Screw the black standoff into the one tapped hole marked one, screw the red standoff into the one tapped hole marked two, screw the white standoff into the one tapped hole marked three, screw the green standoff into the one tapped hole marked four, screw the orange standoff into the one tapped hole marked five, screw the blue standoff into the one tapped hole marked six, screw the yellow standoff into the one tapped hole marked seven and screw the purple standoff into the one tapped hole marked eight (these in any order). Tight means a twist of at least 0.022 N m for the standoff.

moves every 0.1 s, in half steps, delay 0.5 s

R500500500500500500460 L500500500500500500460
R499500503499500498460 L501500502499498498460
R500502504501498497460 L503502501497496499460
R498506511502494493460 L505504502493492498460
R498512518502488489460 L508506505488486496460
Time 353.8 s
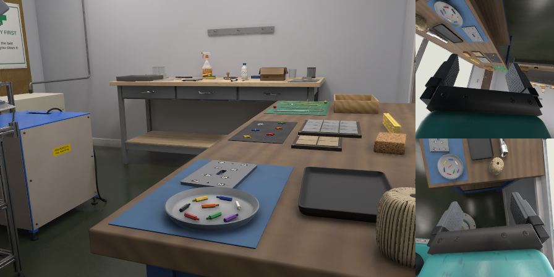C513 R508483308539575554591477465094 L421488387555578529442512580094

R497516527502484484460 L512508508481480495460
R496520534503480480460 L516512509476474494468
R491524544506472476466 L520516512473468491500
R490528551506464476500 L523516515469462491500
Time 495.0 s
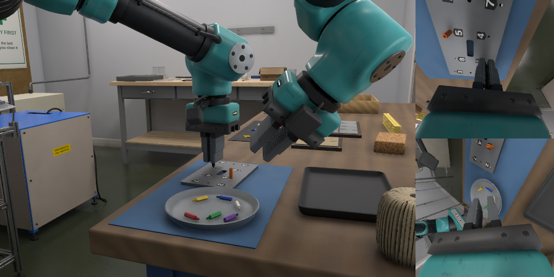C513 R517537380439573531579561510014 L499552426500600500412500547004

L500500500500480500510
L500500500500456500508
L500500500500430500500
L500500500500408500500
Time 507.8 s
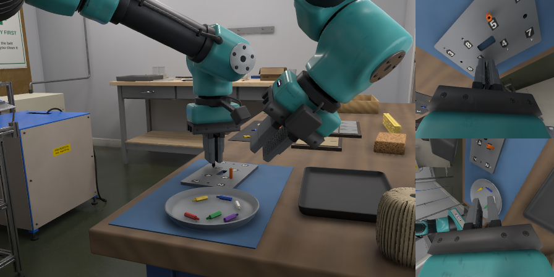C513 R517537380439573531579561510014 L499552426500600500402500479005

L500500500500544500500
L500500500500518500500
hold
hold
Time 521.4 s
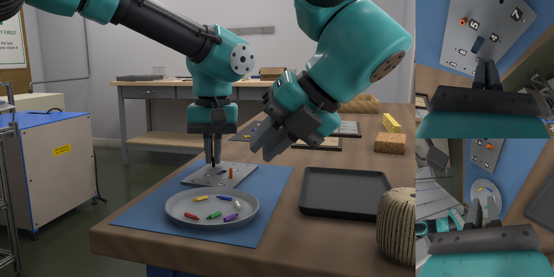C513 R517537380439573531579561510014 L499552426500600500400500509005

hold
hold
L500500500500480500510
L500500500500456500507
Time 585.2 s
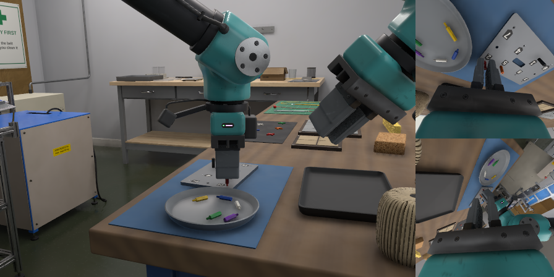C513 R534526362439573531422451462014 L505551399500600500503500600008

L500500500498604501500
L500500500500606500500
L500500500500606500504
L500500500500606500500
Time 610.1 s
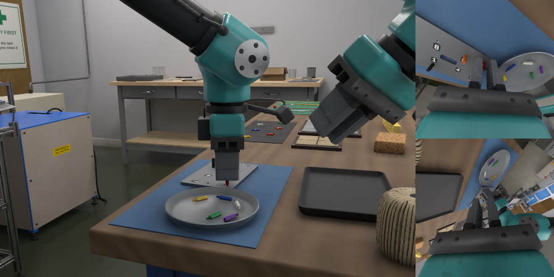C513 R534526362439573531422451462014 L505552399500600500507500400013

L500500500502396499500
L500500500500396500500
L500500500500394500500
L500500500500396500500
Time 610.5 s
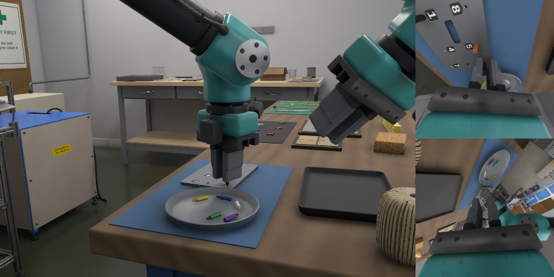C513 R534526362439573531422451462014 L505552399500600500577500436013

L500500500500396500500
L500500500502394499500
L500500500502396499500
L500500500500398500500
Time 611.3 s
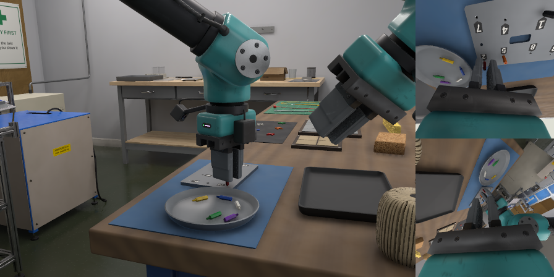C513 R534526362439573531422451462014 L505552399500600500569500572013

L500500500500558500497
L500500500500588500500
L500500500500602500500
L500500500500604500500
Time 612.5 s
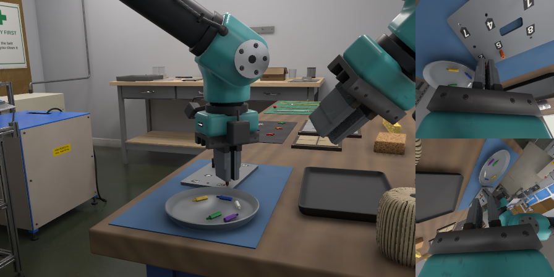C513 R534526362439573531422451462014 L505552399500600500594500535005

L500500500498604501500
L500500500498606501500
L500500500500604500500
L500500500500604500500
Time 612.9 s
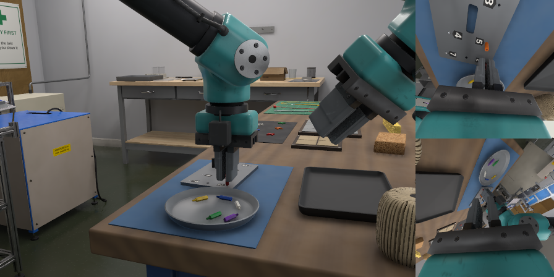C513 R534526362439573531422451462014 L505552399500600500595500468005

L500500500500606500500
L500500500500606500500
L500500500500606500500
L500500500500604500500
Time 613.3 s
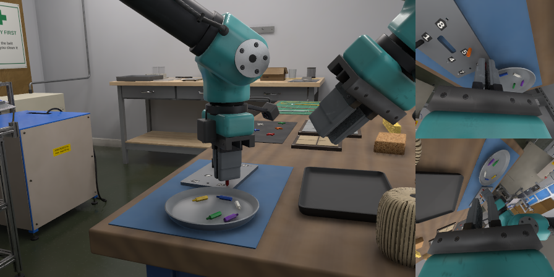C513 R534526362439573531422451462014 L505552399500600500542500409005

L500500500500604500500
L500500500500606500500
L500500500500604500500
L500500500500606500500
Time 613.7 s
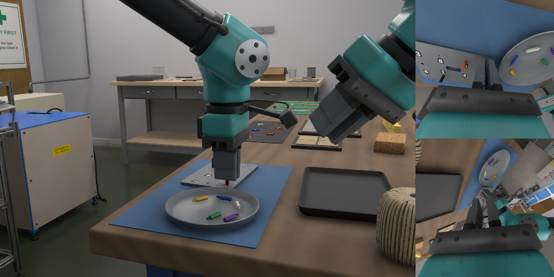C513 R534526362439573531422451462014 L505552399500600500464500407005

L500500500500606500500
L500500500500606500500
L500500500500606500500
L500500500500594500500
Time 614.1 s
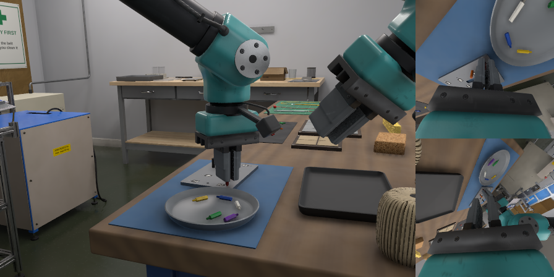C513 R534526362439573531422451462014 L505552399500600500405500469005

L500500500498570501500
L500500500498544501500
hold
hold
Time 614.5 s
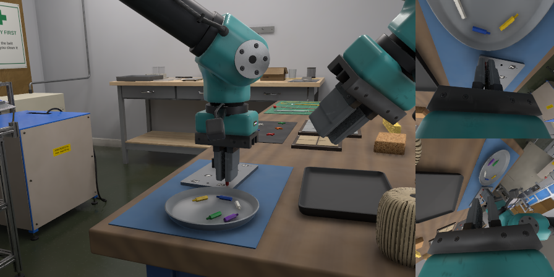C513 R534526362439573531422451462014 L505552399500600501412500547005

L500500500500500500500
hold
L500500500500492500510
L500500500500472500507
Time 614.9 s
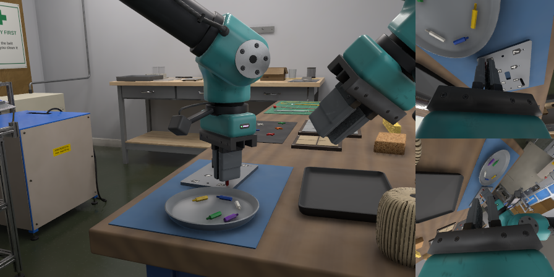C513 R534526362439573531422451462014 L505552399500600500449500586005

L500500500500448500500
L500500500502420499500
L500500500502402499500
L500500500500398500500
L500500500500394500500
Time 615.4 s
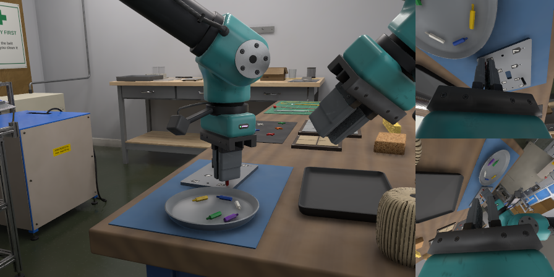C513 R534526362439573531422451462014 L505552399500600500450500586005

L500500500500394500500
L500500500500396500500
L500500500500394500500
L500500500502394499500
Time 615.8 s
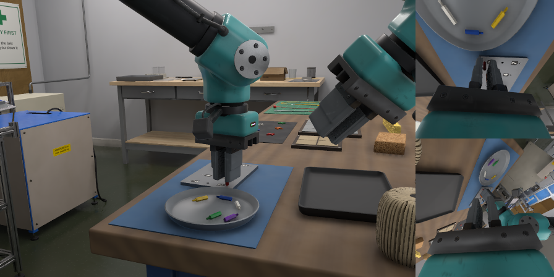C513 R534526362439573531422451462014 L505552399500600501411500546012

L500500500502396499500
L502500499500396500500
L500500500500396500500
L500500500500396500500
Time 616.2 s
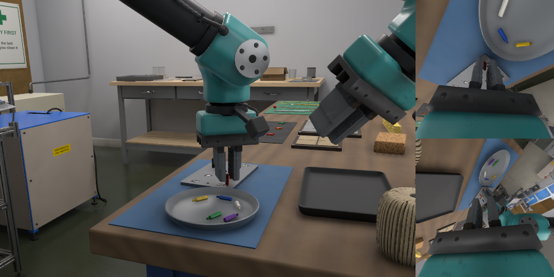C513 R534526362439573531422451462014 L505552399500600500405500468012

L500500500500394500500
L500500500500394500500
L500500500500394500500
L500500500500394500500
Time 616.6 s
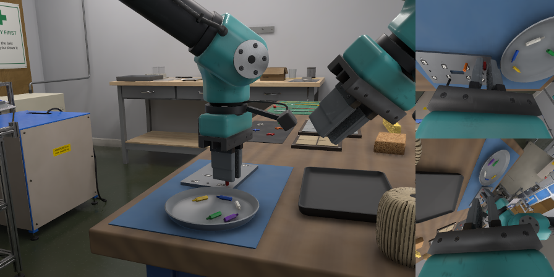C513 R534526362439573531422451462014 L505552399500600500457501410012

L500500500500394500500
L500500500500394500500
L500500500500398500500
L500500500500394500500
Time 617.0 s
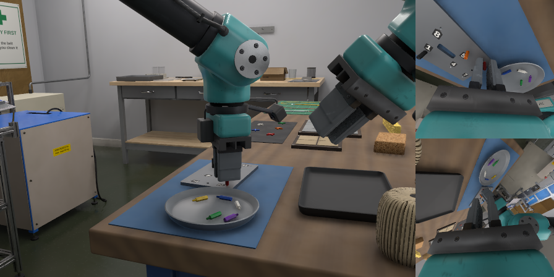C513 R534526362439573531422451462014 L505552399500600500524500403012

L500500500502394499500
L500500500502394499500
L500500500500396500500
L500500500500396500500
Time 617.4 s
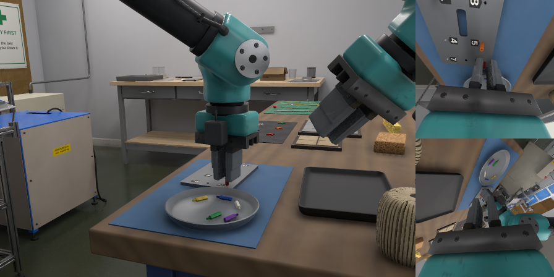C513 R534526362439573531422451462014 L505552399500600500591500459012

L500500500500394500500
L500500500500394500500
L500500500500402500500
L500500500500424500500
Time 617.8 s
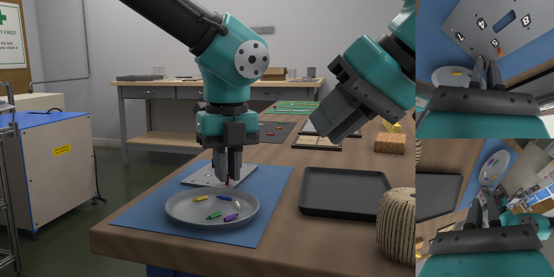C513 R534526362439573531422451462014 L505552399500600501593500537012

L500500500502452499496
L500500500500494500500
L500500500500536500500
L500500500500572500497
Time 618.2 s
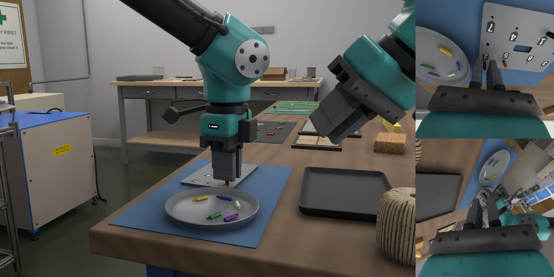C513 R534526362439573531422451462014 L505552399500600500547500588012

L500500500500594500500
L500500500500604500500
L500500500500606500500
L500500500500604500500
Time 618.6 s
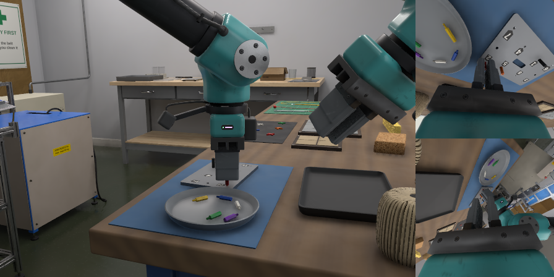C513 R534526362439573531422451462014 L505552399500600500502500600006

L500500500500606500504
L500500500498604501500
L501500502498604501500
L501500502500606500500
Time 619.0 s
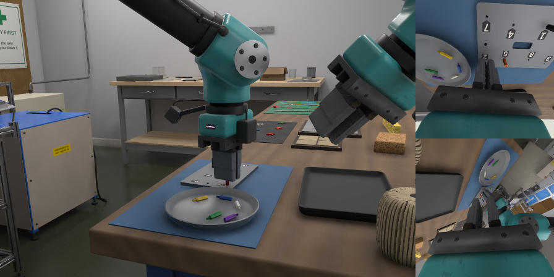C513 R534526362439573531422451462014 L505552399500600500564500577004

L500500500500604500500
L500500500500604500500
L500500500500604500500
L500500500500604500500
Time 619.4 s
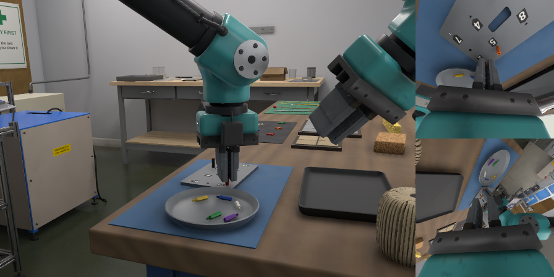C513 R534526362439573531422451462014 L505552399500600500600500509004

L500500500500606500500
L500500500500606500500
L500500500500606500500
L500500500500604500500
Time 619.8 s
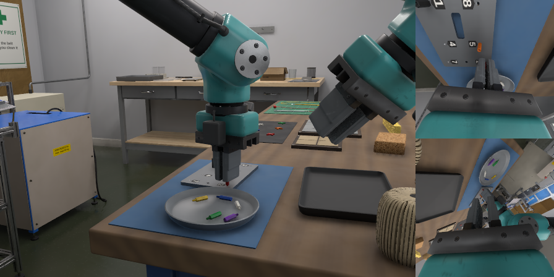C513 R534526362439573531422451462014 L505552399500600500575500434004

L500500500500604500500
L500500500500604500500
L500500500500604500500
L500500500500604500500
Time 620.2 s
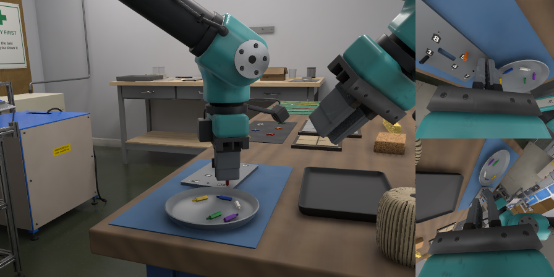C513 R534526362439573531422451462014 L505552399500600500506500400004

L500500500500604500500
L500500500500604500500
L500500500500604500500
L500500500500606500500
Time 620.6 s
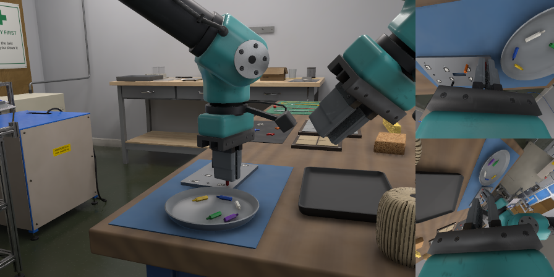C513 R534526362439573531422451462014 L505552399500600500433500426004

L500500500500604500500
L500500500500606500500
L500500500500586500500
L500500500500560500500
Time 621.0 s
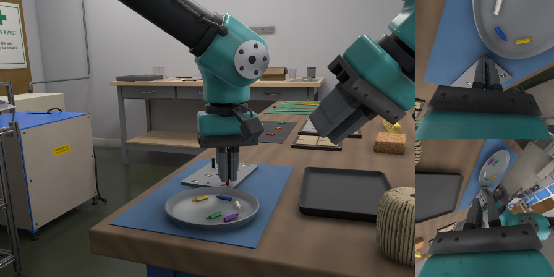C513 R534526362439573531422451462014 L505552399500600500400500496004

L500500500500534500500
hold
hold
L500500500500480500510
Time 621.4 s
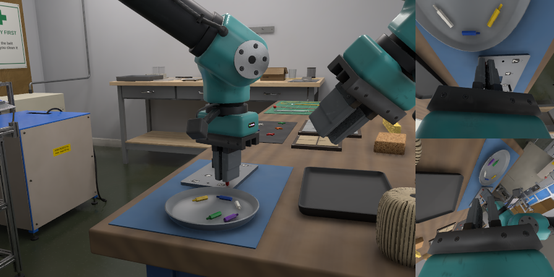C513 R534526362439573531422451462014 L505552399500600500428500569004

L500500500500458500508
L500500500500430500500
L500500500500406500500
L500500500500396500500
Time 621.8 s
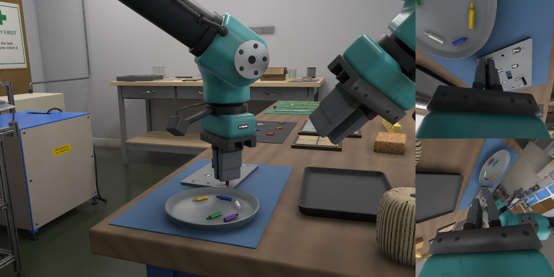C513 R534526362439573531422451462014 L505552399500600500450500587004

L500500500500396500500
L500500500500394500500
L500500500500394500500
L500500500500394500500
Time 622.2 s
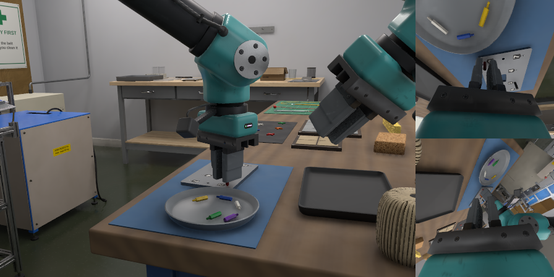C513 R534526362439573531422451462014 L505552399500600500426500568012

L500500500500394500500
L500500500500396500500
L500500500500396500500
L500500500500394500500
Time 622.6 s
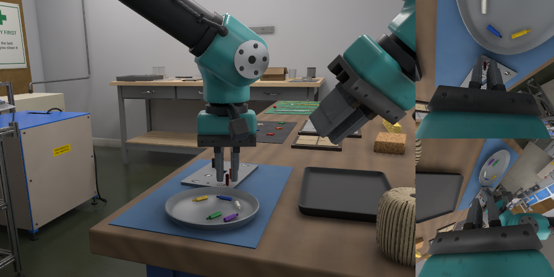C513 R534526362439573531422451462014 L505552399500600500400500505012

L500500500500394500500
L500500500500394500500
L500500500500396500500
L500500500500398500500
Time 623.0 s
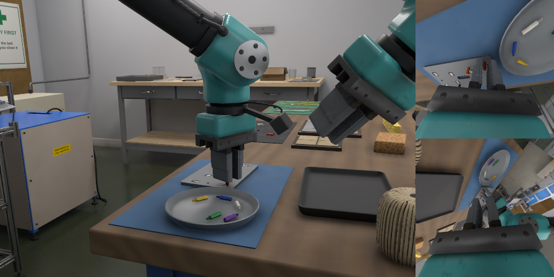C513 R534526362439573531422451462014 L505552399500600500427501432012

L500500500500396500500
L500500500500394500500
L500500500500396500500
L500500500500394500500
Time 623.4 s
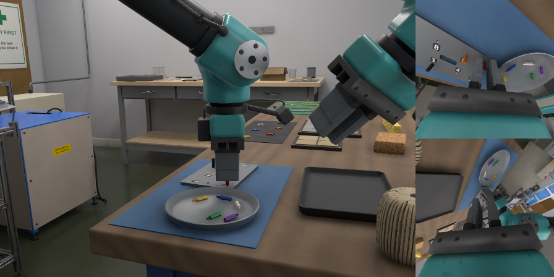C513 R534526362439573531422451462014 L505552399500600500508500400012

L500500500500396500500
L500500500500396500500
L500500500500396500500
L500500500500394500500
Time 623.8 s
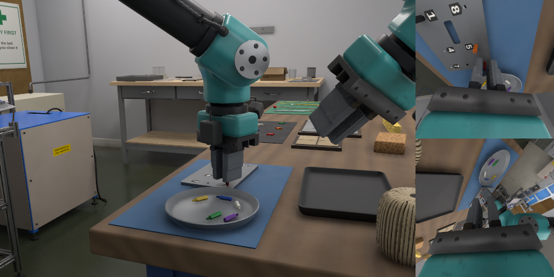C513 R534526362439573531422451462014 L505552399500600500576500435012

L500500500502394499500
L500500500502396499500
L500500500500396500500
L500500500500396500500
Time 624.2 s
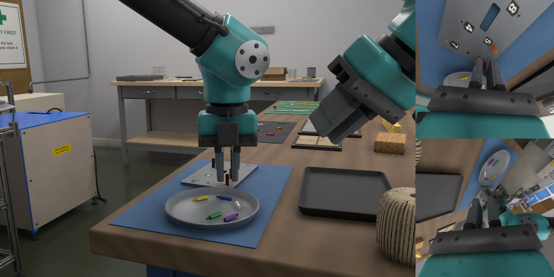C513 R534526362439573531422451462014 L505552399500600500600500510012

L500500500500412500500
L500500500500440500496
L500500500500478500500
L500500500500520500500
